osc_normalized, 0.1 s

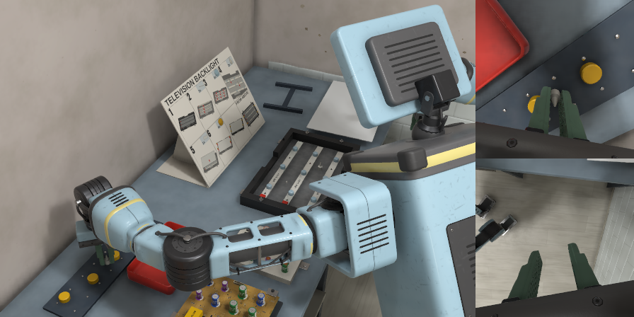R 439 -261 143, 1 0 -100, 85 -52 1, 36. L 406 709 37, 1 0 -100, 15 99 0, 13. Base. Camera -577 804 1025, 74 -34 -59, -42 -91 1

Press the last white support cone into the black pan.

[0.000, 0.000, 0.000, 0.000, 0.000, 0.000, 0.35, 0.019, -0.075, 0.090, 0.000, 0.000, 0.033, 1.00, 0.000, 0.000, 0.000]
